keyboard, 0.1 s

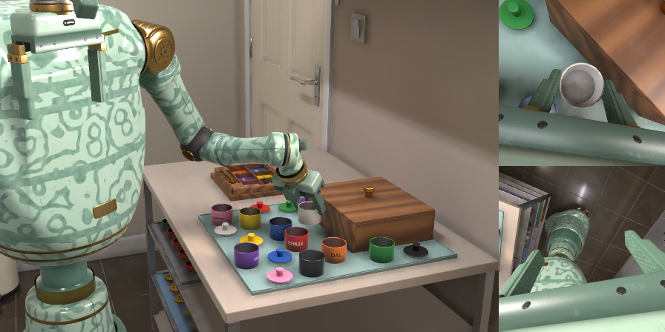R -253 191 853, 0 100 0, -57 0 -82, 110. L 141 587 1438, 34 83 45, 81 -2 -59, 55. Base. Camera 670, 0 32 95, 100 1 0

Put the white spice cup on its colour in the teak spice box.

L> a10 r4 w19 x6
